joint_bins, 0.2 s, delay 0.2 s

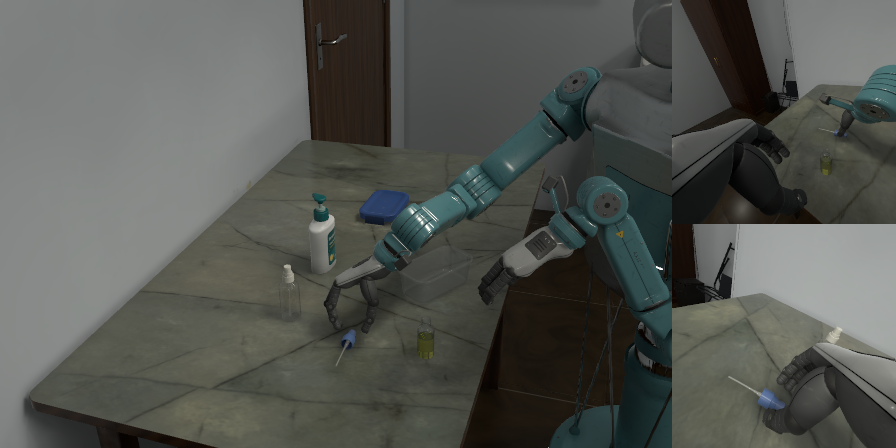R joints 58 15 -43 76 7 -80 85, 682 -158 43, 22 25 -94, 73 -68 -1, 38, tips 15 20 124, 21 73 126, 4 73 125. L joints 39 0 -30 129 2 -109 59, 488 31 173, 12 -46 -88, -97 -25 0, 50, tips 15 -15 124, 21 -79 125, 4 -80 125. Torso joints 228. Camera 1168 910 866, -35 -81 -46, -91 42 -4

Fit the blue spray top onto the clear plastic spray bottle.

128 125 127 121 126 133 129 82 128 131 128 128 126 128 128 127 128 128 128 128 128 128 128 128 133 128 128 128 128 128 128 128 128 128 128
